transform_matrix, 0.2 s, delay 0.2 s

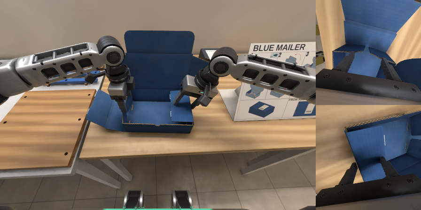R 426 -105 85, 8 32 -94, 2 95 32, 65. L 435 125 89, 1 0 -100, 100 -3 1, 74. Base. Head 0 52. Camera 113 0 475, 62 0 -79, 0 -100 0
right matrix: -0.997 0.017 0.078 0.426 0.041 0.947 0.320 -0.105 -0.068 0.322 -0.944 0.085; gripper: 0.065
left matrix: 0.031 1.000 0.006 0.435 1.000 -0.031 0.002 0.125 0.002 0.006 -1.000 0.089; gripper: 0.074
base: 0.000 0.000 0.000
head: 0.000 0.905

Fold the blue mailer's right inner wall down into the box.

right matrix: -0.983 0.025 0.180 0.429 0.055 0.984 0.167 -0.103 -0.173 0.175 -0.969 0.074
left matrix: 0.022 0.999 -0.039 0.431 1.000 -0.022 0.004 0.124 0.003 -0.039 -0.999 0.076; gripper: 0.065
base: 0.000 0.000 0.001
